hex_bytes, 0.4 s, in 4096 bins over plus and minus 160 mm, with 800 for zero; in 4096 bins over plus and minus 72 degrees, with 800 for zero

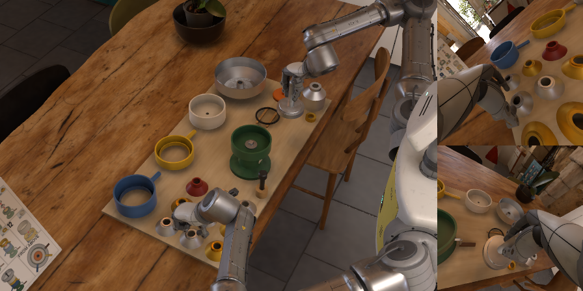R 225 1185 1359, 0 100 0, -51 0 86, 13, tips 16 34 134, 25 62 135, 7 64 135, -11 46 60. L -96 1333 929, 0 100 0, 87 0 -49, 24, tips 15 -22 122, 17 -79 124, 7 -47 80, -11 -43 71. Base. Camera 1396, -1 72 69, 100 1 0

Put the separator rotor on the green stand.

C6D6F879C800800800FFF8008008008008008008008008008008008007FE7F8806800800800C33800800800800800800800800800800800800800800800
